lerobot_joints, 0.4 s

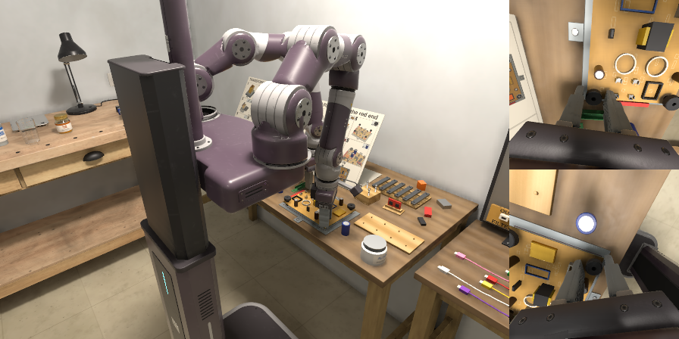R joints -13 49 40 110 0 -20 -108, 283 -139 40, 2 0 -100, -86 -51 -1, 34. L joints -24 59 26 85 -2 11 110, 411 34 42, 0 1 -100, -99 11 0, 33. Torso joints 818. Base. Camera -385 -696 678, 52 71 -47, 79 -61 -5
{"right_j1.pos": -12.8, "right_j2.pos": 49.5, "right_j3.pos": 40.0, "right_j4.pos": 109.8, "right_j5.pos": 0.3, "right_j6.pos": -20.3, "right_j7.pos": -107.8, "right_grip.pos": 36, "left_j1.pos": -24.1, "left_j2.pos": 58.6, "left_j3.pos": 25.5, "left_j4.pos": 84.9, "left_j5.pos": -2.4, "left_j6.pos": 11.2, "left_j7.pos": 110.2, "left_grip.pos": 35, "t1.pos": 817.7, "forward.pos": 0.0, "left.pos": 0.0, "turn_left.pos": 0.0}

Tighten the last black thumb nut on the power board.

{"right_j1.pos": -12.4, "right_j2.pos": 49.7, "right_j3.pos": 40.0, "right_j4.pos": 109.3, "right_j5.pos": -0.4, "right_j6.pos": -19.6, "right_j7.pos": -126.7, "right_grip.pos": 36, "left_j1.pos": -24.1, "left_j2.pos": 58.3, "left_j3.pos": 26.3, "left_j4.pos": 84.7, "left_j5.pos": -1.7, "left_j6.pos": 10.6, "left_j7.pos": 128.5, "left_grip.pos": 35, "t1.pos": 817.7, "forward.pos": -0.1, "left.pos": 0.0, "turn_left.pos": 0.0}
